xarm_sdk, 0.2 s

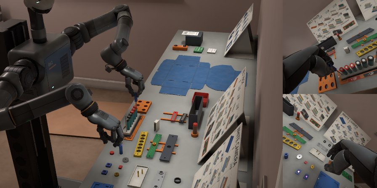R 515 -339 1011, 1 0 -100, 100 5 1, 24, tips 17 27 123, 25 67 125, 6 67 124, -13 40 67. L 461 90 978, 5 -4 -100, -98 -21 -4, 3, tips 16 -37 124, 24 -58 125, 6 -55 125, -14 -43 56. Base. Camera 983 -1344 1789, -29 83 -47, 95 31 -3
right.set_servo_cartesian([514.9, -338.8, 1011.0, 179.6, 0.0, 92.7])
right.set_gripper_position(214)
right.move_thumb(16.7, 26.6, 123.3)
right.move_index(25.4, 67.3, 124.7)
right.move_middle(5.6, 67.1, 124.4)
right.move_ring(-13.1, 40.1, 66.6)
left.set_servo_cartesian([461.3, 90.4, 977.8, -177.6, -2.8, -77.9])
left.set_gripper_position(30)
left.move_thumb(16.3, -36.6, 123.6)
left.move_index(24.5, -57.8, 125.0)
left.move_middle(5.6, -55.2, 124.7)
left.move_ring(-13.6, -43.2, 56.5)
base.move(0.0, 0.0, 0.0)

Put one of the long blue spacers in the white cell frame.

right.set_servo_cartesian([515.1, -339.0, 1010.9, 179.6, 0.0, 92.7])
right.set_gripper_position(218)
right.move_thumb(16.8, 26.6, 123.3)
right.move_index(25.2, 67.2, 124.7)
right.move_middle(5.6, 66.7, 124.3)
right.move_ring(-13.2, 40.0, 66.7)
left.set_servo_cartesian([461.4, 90.3, 960.6, -177.6, -2.8, -77.9])
left.set_gripper_position(0)
left.move_thumb(18.2, -49.7, 119.7)
left.move_index(23.5, -49.3, 121.9)
left.move_middle(5.6, -49.6, 121.8)
left.move_ring(-13.5, -43.3, 56.5)
base.move(0.2, 0.0, 0.0)
